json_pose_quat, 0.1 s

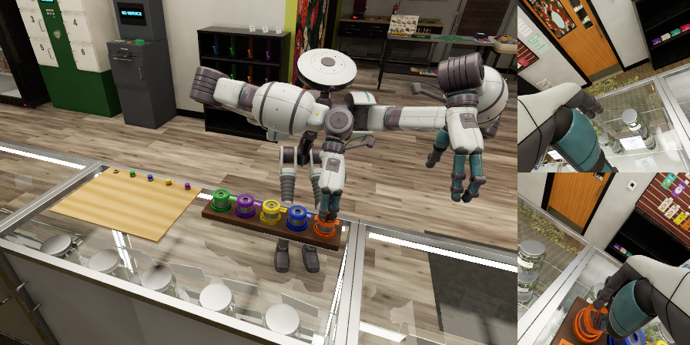R 775 -83 105, 4 -2 -100, 94 -33 4, 7, tips 23 41 154, 34 68 155, 9 70 154. L 832 172 264, 0 0 -100, -100 0 0, 119, tips 21 14 152, 30 -130 154, 6 -130 154. Base. Camera 1462 -301 678, -84 2 -54, 1 100 2
{"right": {"position": [0.775, -0.083, 0.105], "rotation": [0.020, 0.817, 0.576, 0.010], "gripper": 0.007, "thumb": [0.023, 0.041, 0.154], "index": [0.034, 0.068, 0.155], "middle": [0.009, 0.070, 0.154]}, "left": {"position": [0.832, 0.172, 0.264], "rotation": [0.000, -0.707, 0.707, 0.000], "gripper": 0.119, "thumb": [0.021, 0.014, 0.152], "index": [0.030, -0.130, 0.154], "middle": [0.006, -0.130, 0.154]}, "base": [0.000, 0.000, 0.000]}

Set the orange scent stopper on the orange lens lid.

{"right": {"gripper": 0.000, "thumb": [0.024, 0.049, 0.151], "index": [0.033, 0.063, 0.153], "middle": [0.009, 0.066, 0.152]}}
